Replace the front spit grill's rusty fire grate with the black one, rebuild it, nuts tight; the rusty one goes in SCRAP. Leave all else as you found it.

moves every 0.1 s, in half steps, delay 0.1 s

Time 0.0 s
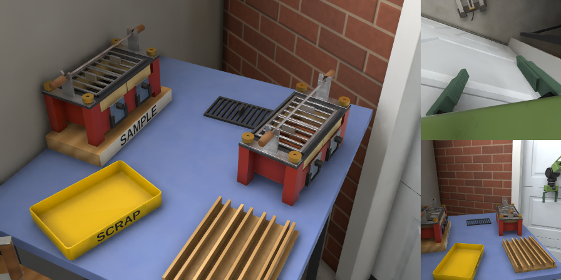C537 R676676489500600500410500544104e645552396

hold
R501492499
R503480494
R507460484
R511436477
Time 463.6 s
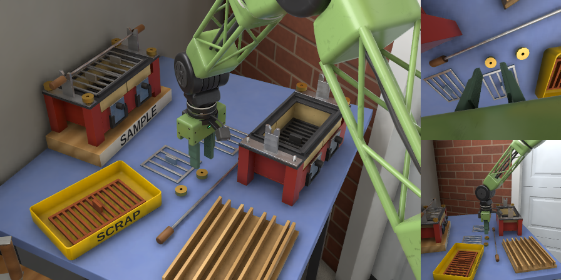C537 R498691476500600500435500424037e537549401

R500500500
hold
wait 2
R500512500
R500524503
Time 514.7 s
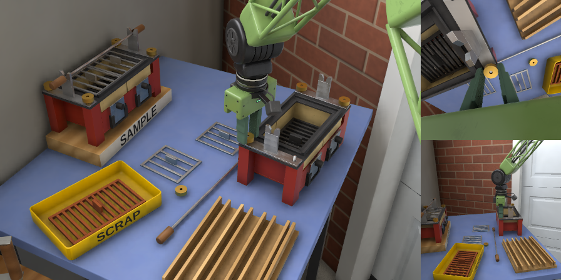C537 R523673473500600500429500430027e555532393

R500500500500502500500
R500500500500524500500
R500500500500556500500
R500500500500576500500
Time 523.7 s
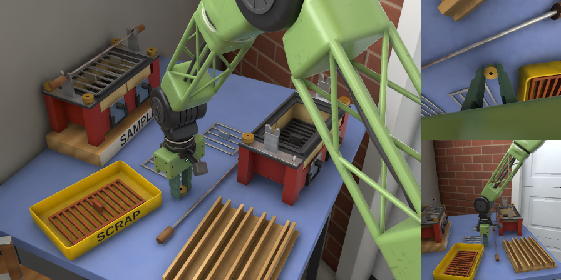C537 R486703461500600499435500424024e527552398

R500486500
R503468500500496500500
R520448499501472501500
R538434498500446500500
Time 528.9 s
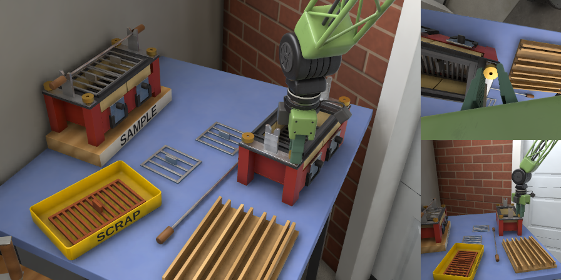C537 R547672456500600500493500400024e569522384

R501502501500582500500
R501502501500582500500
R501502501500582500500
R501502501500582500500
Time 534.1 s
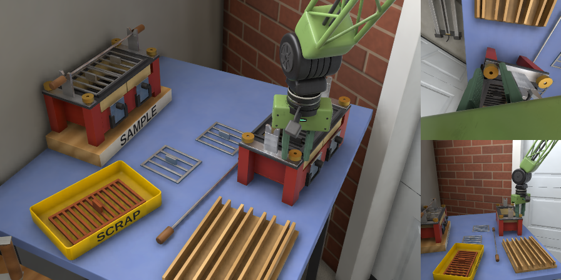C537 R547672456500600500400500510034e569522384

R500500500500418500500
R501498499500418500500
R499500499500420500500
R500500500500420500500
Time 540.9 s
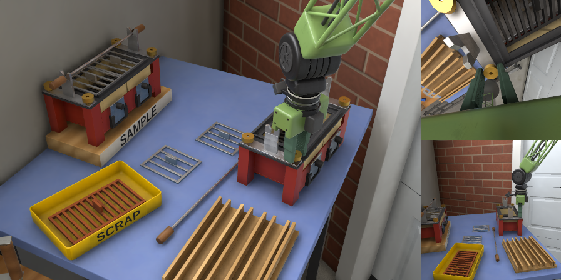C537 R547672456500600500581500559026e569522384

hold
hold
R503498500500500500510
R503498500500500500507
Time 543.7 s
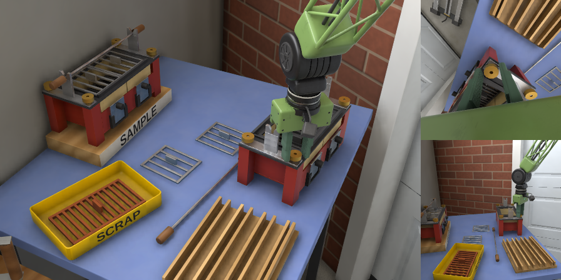C537 R547672456500600500406500466033e569522384

R500500500500420500500
R500500500500418500500
R500500500500418500500
R500500500500420500500
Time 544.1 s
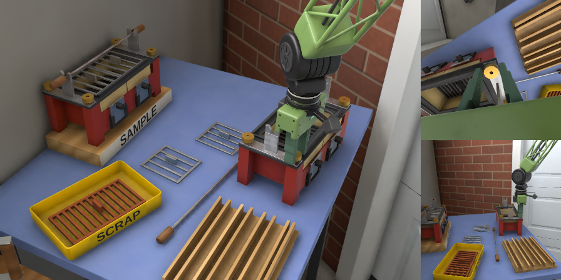C537 R547672456500600500444500417033e569522384

R500500500500420500500
R500500500500420500500
R500500500500420500500
R500500500500420500500
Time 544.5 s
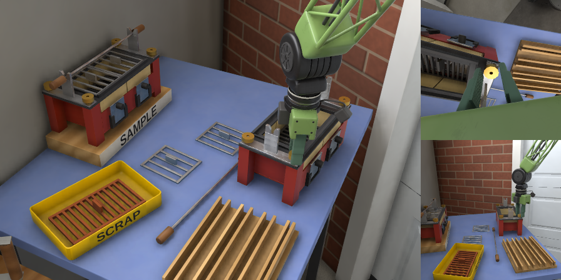C537 R547672456500600500494500400033e569522384

R500500500500420500500
R500500500500420500500
R500500500500420500500
R500500500500420500500
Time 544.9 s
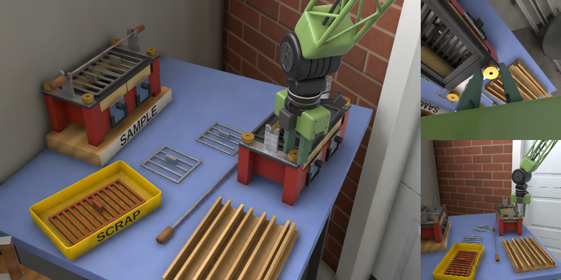C537 R547672456500600500559500420033e569522384

R500500500500418500500
R500500500500418500500
R500498500500420500500
R500500500500420500500
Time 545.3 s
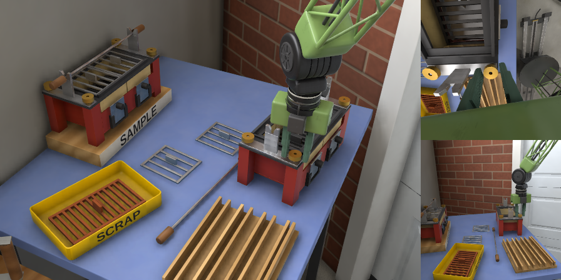C537 R547672456500600500593500462033e569522384

R500500500500432500500
R500500500500464500500
hold
hold
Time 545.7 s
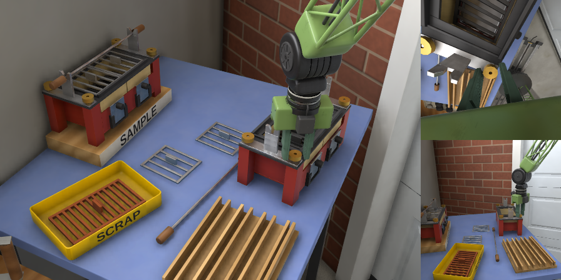C537 R547672456500600500600500508033e569522384

R500500500500500500467
hold
hold
hold
hold
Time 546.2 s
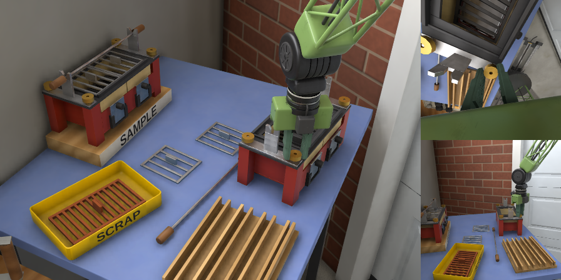C537 R547672456500600500600500508025e569522384

hold
R501500499500514500500
R501500499500546500500
R501500499500570500500
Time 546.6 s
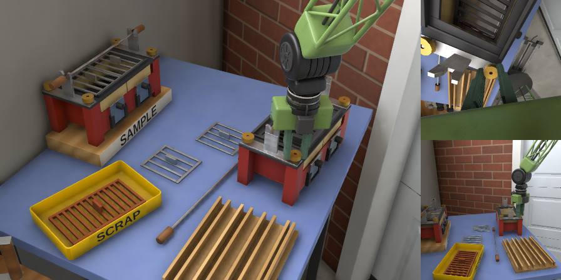C537 R547672456500600500600500504024e569522384

R500500500500580500500
R500500500500582500500
R500500500500582500500
R500500500500580500500
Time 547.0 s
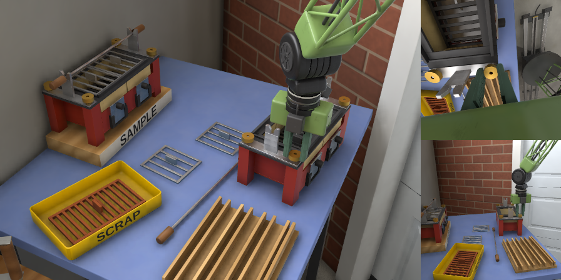C537 R547672456500600500586500449024e569522384

R500500500500580500500
R500500500500582500500
R500500500500582500500
R500500500500580500500
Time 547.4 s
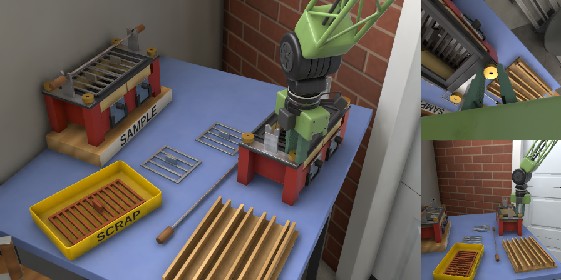C537 R547672456500600500540500409024e569522384

R500500500500580500500
R500500500500580500500
R500500500500580500500
R499500501500580500500
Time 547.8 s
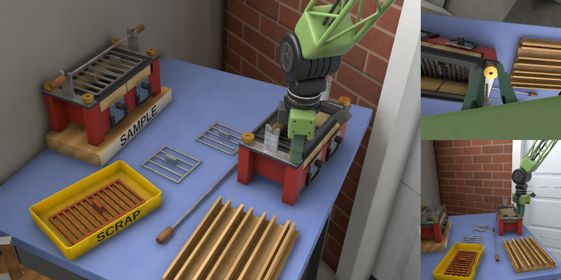C537 R547672456500600500480500402024e569522384

R499500501500580500500
R499500501500580500500
R500500503500582500500
R500500503500582500500
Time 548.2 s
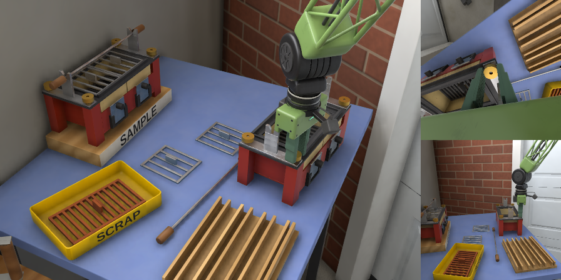C537 R547672456500600500427500431024e569522384

R500500503500580500500
R500500503500580500500
R500500503500580500500
R500500503500580500500
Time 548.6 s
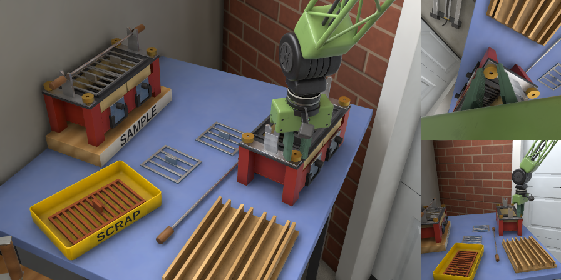C537 R547672456500600500401500487024e569522384

R500500503500580500500
R501500501500582500500
R501500501500582500500
R501500501500580500500
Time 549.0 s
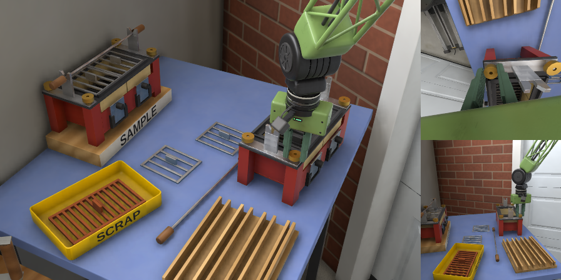C537 R547672456500600500412500547024e569522384

R501500501500580500500
R501500501500580500500
R501500501500580500500
R501500501500580500500
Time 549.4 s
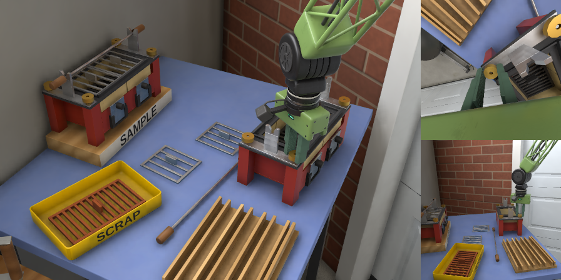C537 R547672456500600500448500586024e569522384

R501500501500582500500
R501500501500582500500
R503500500500580500500
R503500500500580500500
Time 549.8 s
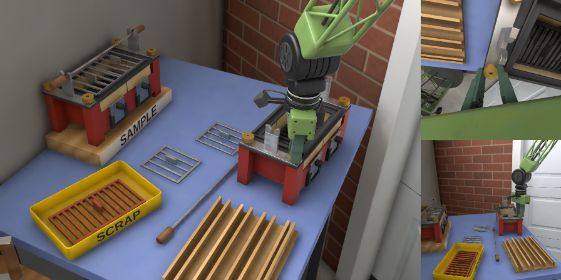C537 R547672456500600500515500599024e569522384

R503500500500580500500
R503500500500580500500
R503500500500580500500
R503500500500562500500
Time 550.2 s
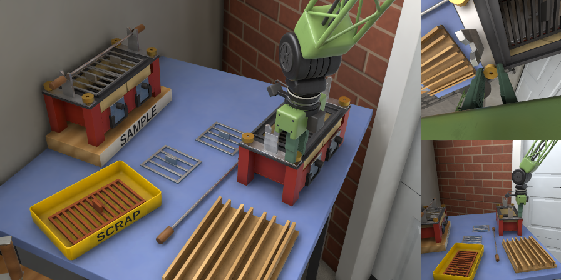C537 R547672456500600500569500572024e569522384

R503500500500530500500
hold
hold
R503500500500500500510
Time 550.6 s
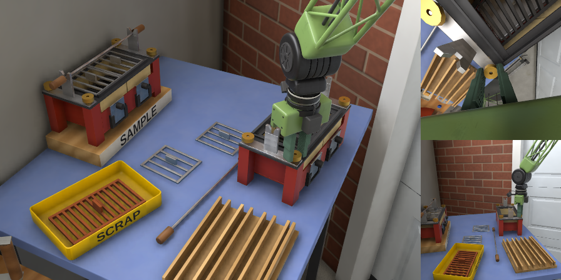C537 R547672456500600500587500549024e569522384

R503500500500500500509
hold
R500500500
R499500499500492500500
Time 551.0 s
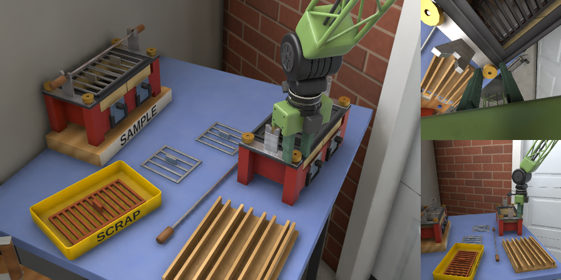C537 R547672456500600500587500549035e569522384

R500500500500464500500
R500500500500436500500
R500500500500422500500
R500500500500420500500
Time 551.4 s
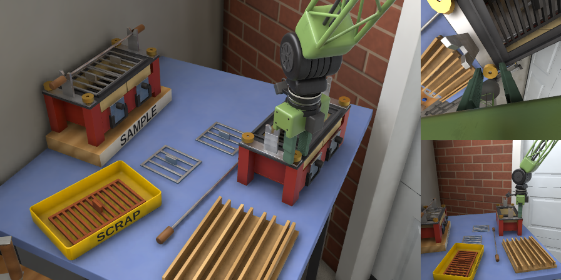C537 R547672456500600500572500570034e569522384

R500500500500420500500
R500500500500418500500
R500500500500418500500
R500500500500420500500
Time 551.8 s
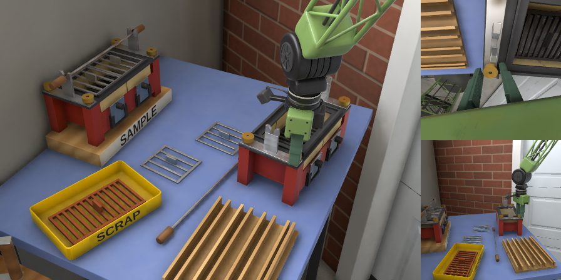C537 R547672456500600500518500598034e569522384

R500500500500420500500
R500500500500420500500
R500500500500420500500
R500500500500420500500
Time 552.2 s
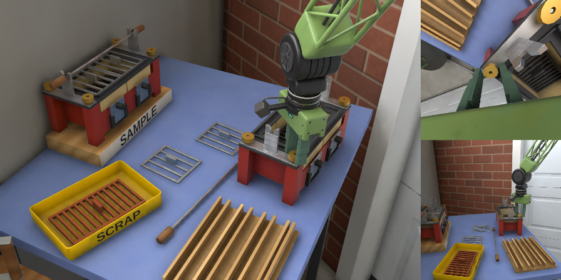C537 R547672456500600500457500590034e569522384

R500500500500420500500
R500500500500420500500
R500500500500420500500
R500500500500420500500
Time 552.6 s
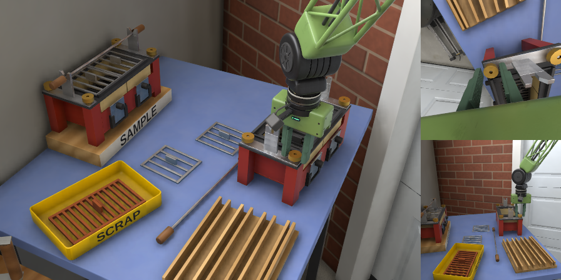C537 R547672456500600500417500556034e569522384

R500500500500420500500
R500500500500418500500
R500500500500418500500
R500500500500420500500
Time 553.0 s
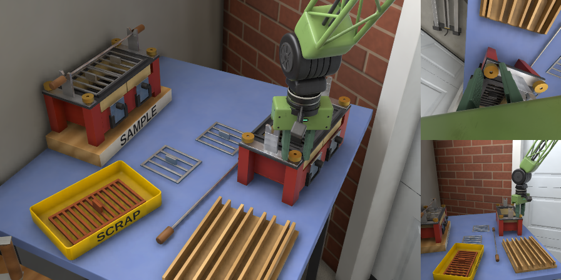C537 R547672456500600500400500497034e569522384

R500500500500420500500
R500500500500420500500
R500500500500420500500
R500500500500420500500
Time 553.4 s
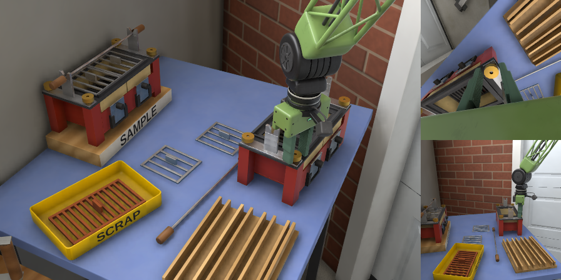C537 R547672456500600500425500434034e569522384

R500500500500420500500
R500500500500420500500
R500498500500420500500
R500498500500418500500
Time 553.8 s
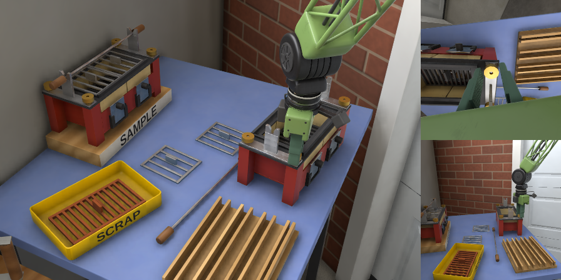C537 R547672456500600500470500405034e569522384

R500500500500418500500
R500502500500420500500
R500500500500420500500
R500500500500420500500
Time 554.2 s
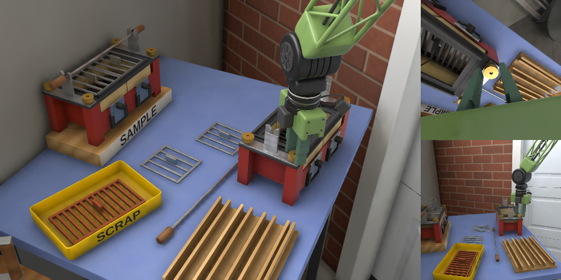C537 R547672456500600500538500408034e569522384

R500500500500420500500
R500500500500420500500
R500500500500420500500
R500500500500420500500
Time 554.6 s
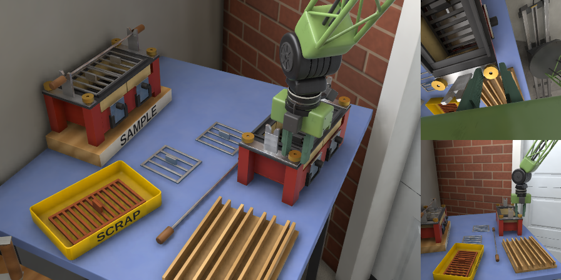C537 R547672456500600500580500440034e569522384

R500500500500420500500
R500500500500430500500
R500500500500460500500
hold
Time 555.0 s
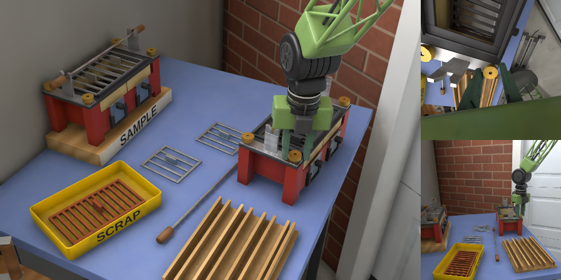C537 R547672456500600500600500502034e569522384

hold
R500500500500500500466
hold
hold
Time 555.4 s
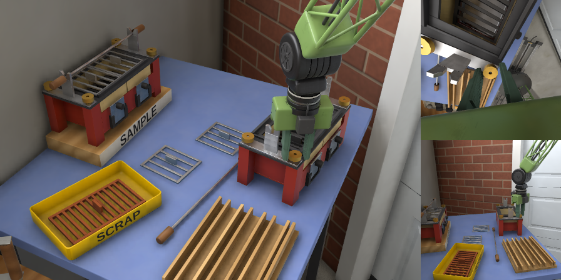C537 R547672456500600500600500508033e569522384

hold
hold
hold
R500498500500510500500
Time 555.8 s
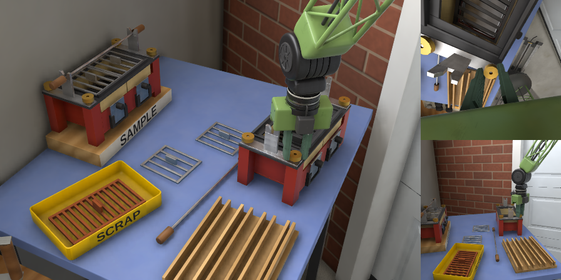C537 R547672456500600500600500508026e569522384

R500498500500542500500
R500498500500570500500
R500498500500580500500
R500500500500580500500
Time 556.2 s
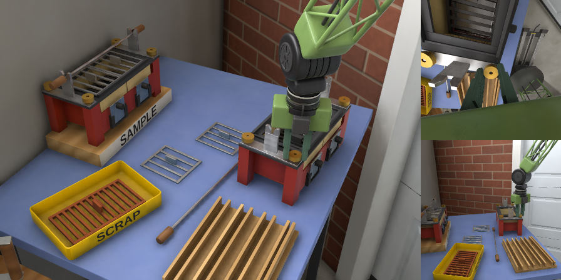C537 R547672456500600500599500487026e569522384

R500500500500580500500
R500498500500580500500
R500498500500580500500
R500498500500580500500
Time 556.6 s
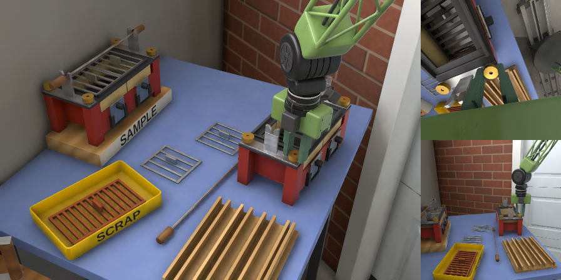C537 R547672456500600500568500426026e569522384

R500498500500580500500
R500498500500582500500
R500498500500582500500
R500500500500580500500
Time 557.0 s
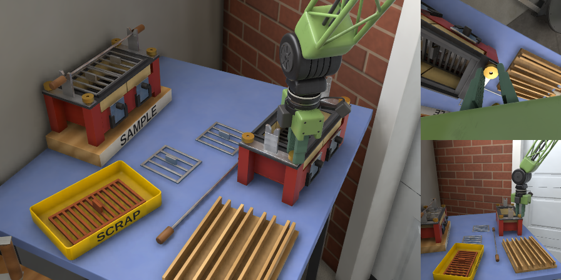C537 R547672456500600500512500401026e569522384

R500500500500580500500
R500500500500580500500
R499498501500580500500
R499498501500580500500
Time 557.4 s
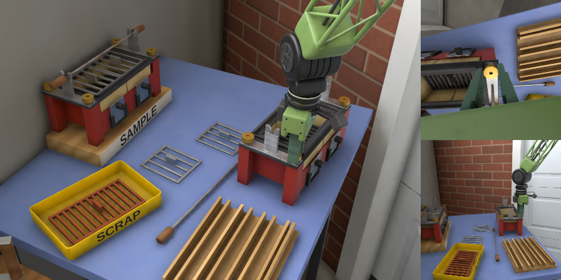C537 R547672456500600500453500412026e569522384

R500498503500580500500
R500498503500582500500
R500498503500582500500
R500500503500580500500
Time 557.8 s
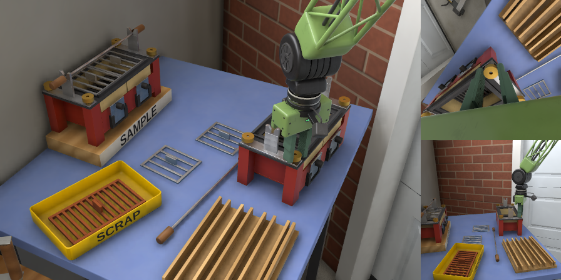C537 R547672456500600500410500456026e569522384

R500500503500580500500
R500500503500580500500
R501498501500580500500
R501498501500580500500
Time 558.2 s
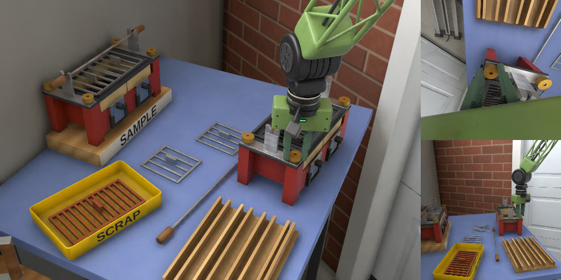C537 R547673456500600500401500516026e569522384

R501498501500582500500
R501498501500582500500
R501498501500580500500
R501500501500580500500
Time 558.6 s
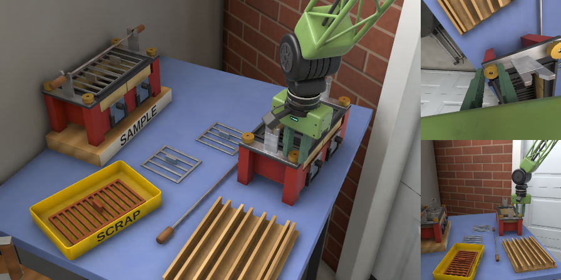C537 R547673456500600500424500565026e569522384

R501500501500580500500
R501500501500580500500
R501498501500580500500
R501498501499580499500
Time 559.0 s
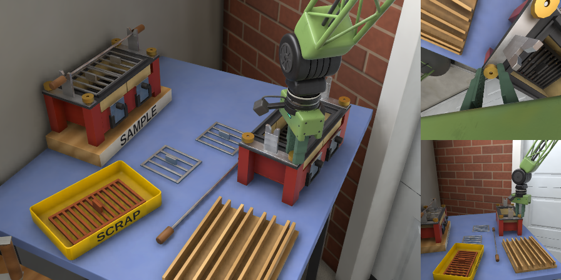C537 R547673456500600500483500598026e569522384

R503498500499582499500
R503498500500582500500
R503500500500580500500
R503500500500580500500
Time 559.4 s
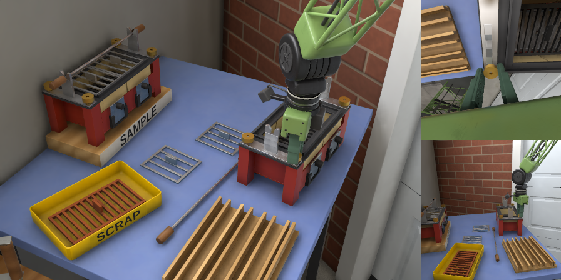C537 R547673456500600500543500590026e569522384

R503500500500580500500
R503500500500566500500
R503500500500534500500
hold
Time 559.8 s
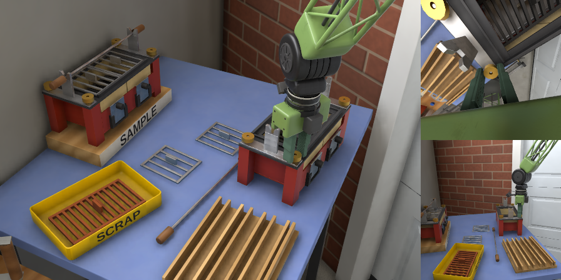C537 R547673456500600500585500552026e569522384

hold
R501498499500498500510
R501498499500498500507
hold
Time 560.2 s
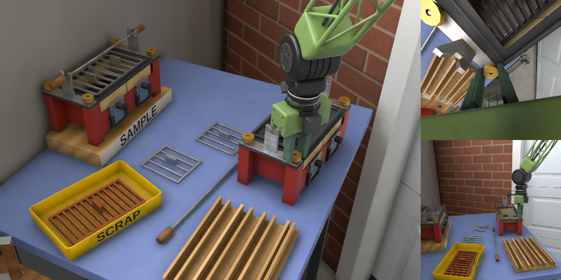C537 R547673456500600500587500549026e569522384

hold
R500502500500496500500
R500500500500468500500
R499500501500438500500
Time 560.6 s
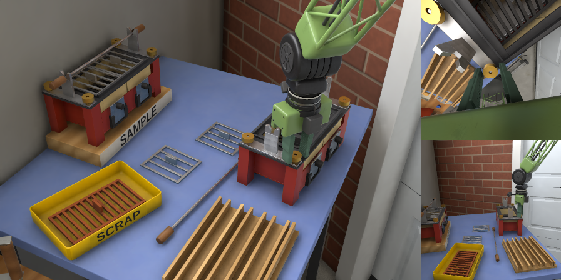C537 R547672456500600500586500550033e569522384

R500500500500422500500
R500500500500420500500
R500500500500420500500
R500500500500420500500
